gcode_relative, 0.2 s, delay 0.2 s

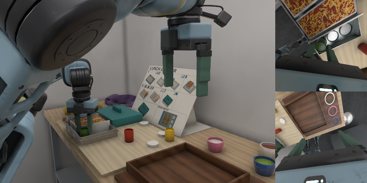R 481 -307 295, 0 0 -100, 0 -100 0, 110. L 339 163 63, 1 3 -100, 83 -55 -1, 36. Base. Camera 214 -699 380, 38 90 -20, 92 -39 -3

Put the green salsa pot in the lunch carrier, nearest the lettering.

T2 G91 G1 X-0.1 Y0.3 Z-0.7 A0.0 B0.0 C0.0 S46.2
